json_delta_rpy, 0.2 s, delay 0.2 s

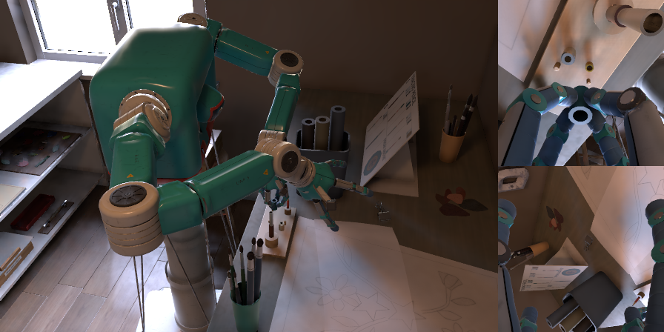R 459 -326 371, 61 36 -70, -78 43 -46, 126, tips 0 -73 123, 72 0 123, 0 73 123, -72 0 123. L 307 -46 109, 2 0 -100, -41 -91 -1, 13, tips 0 13 123, 13 0 123, 0 -13 123, -13 0 123. Base. Camera 352 -1133 1031, -9 81 -59, 100 8 -4

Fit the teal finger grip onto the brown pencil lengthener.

{"left": {"position": {"x": -1.6, "y": -25.4, "z": 25.0}, "grip": 0.00}}
